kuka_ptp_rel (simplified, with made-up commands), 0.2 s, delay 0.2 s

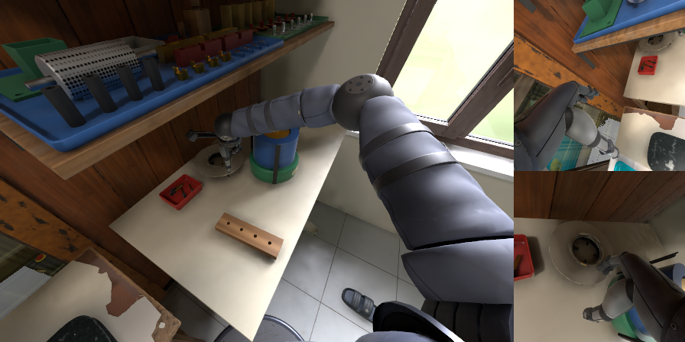R joints 102 11 -122 75 77 -54 78, 653 -34 116, -9 1 -100, 99 -7 -9, 74, tips 15 2 125, 23 91 126, 6 91 125, -10 40 66, -21 40 59. L joints 124 94 -62 124 105 -110 33, 300 400 432, 0 0 -100, -100 0 0, 96, tips 15 12 123, 21 -106 124, 4 -106 125, -13 -107 122, -28 -104 102. Torso joints 680. Base. Head -13 46. Camera 129 -18 592, 68 -16 -72, -23 -97 0

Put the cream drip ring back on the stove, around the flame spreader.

R: PTP_REL {A1 -4.97, A2 -7.14, A3 2.90, A4 -13.47, A5 -1.21, A6 -2.90, A7 -0.59}
L: PTP_REL {A1 0.06, A2 -0.27, A3 0.17, A4 0.02, A5 0.09, A6 -0.20, A7 0.29}
